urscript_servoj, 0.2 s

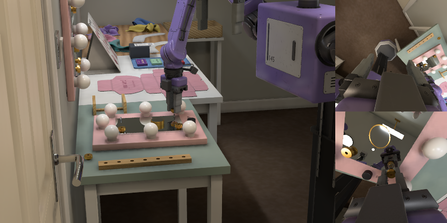R joints 155 36 -21 130 -55 -26 6, 333 -393 66, 0 0 -100, 40 -92 0, 25. L joints 154 40 59 99 94 123 -146, 420 180 453, 0 0 -100, 46 -89 0, 94. Torso joints 766. Base. Camera 968 1364 662, -31 -90 -31, -94 33 -2
servoj([2.7068, 0.6212, -0.3750, 2.2731, -0.9617, -0.4535, 0.1128]) # right
rq_move(188) # right
servoj([2.6841, 0.6995, 1.0237, 1.7229, 1.6457, 2.1394, -2.5477]) # left
rq_move(0) # left
set_torso([0.766])
set_base([0.000, 0.000, 0.0000])

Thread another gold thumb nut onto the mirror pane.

servoj([2.6875, 0.6222, -0.3722, 2.2656, -0.9722, -0.4399, 0.1153]) # right
rq_move(215) # right
set_base([0.000, 0.000, 0.0002])
